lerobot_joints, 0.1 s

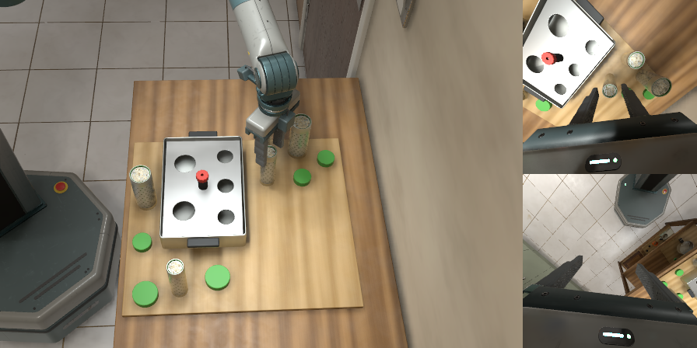R joints 110 58 -89 129 -70 98 -108, 441 -280 321, 0 0 -100, 0 100 0, 128. L joints 94 63 -101 89 -88 82 -144, 611 495 140, 0 0 -100, -18 98 0, 55. Torso joints 741. Base. Camera 1124 -74 1252, -37 39 -85, 68 73 4
{"right_j1.pos": 110.5, "right_j2.pos": 58.4, "right_j3.pos": -88.5, "right_j4.pos": 129.1, "right_j5.pos": -69.6, "right_j6.pos": 97.7, "right_j7.pos": -107.7, "right_grip.pos": 100, "left_j1.pos": 93.9, "left_j2.pos": 63.4, "left_j3.pos": -101.2, "left_j4.pos": 89.1, "left_j5.pos": -88.5, "left_j6.pos": 82.0, "left_j7.pos": -144.4, "left_grip.pos": 43, "t1.pos": 740.6, "forward.pos": 0.0, "left.pos": 0.0, "turn_left.pos": 0.0}

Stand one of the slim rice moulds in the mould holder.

{"right_j1.pos": 110.6, "right_j2.pos": 58.4, "right_j3.pos": -88.5, "right_j4.pos": 129.1, "right_j5.pos": -69.6, "right_j6.pos": 97.7, "right_j7.pos": -107.7, "right_grip.pos": 100, "left_j1.pos": 91.8, "left_j2.pos": 63.1, "left_j3.pos": -102.1, "left_j4.pos": 88.7, "left_j5.pos": -89.3, "left_j6.pos": 79.2, "left_j7.pos": -144.4, "left_grip.pos": 43, "t1.pos": 740.4, "forward.pos": 0.1, "left.pos": 0.0, "turn_left.pos": 0.0}
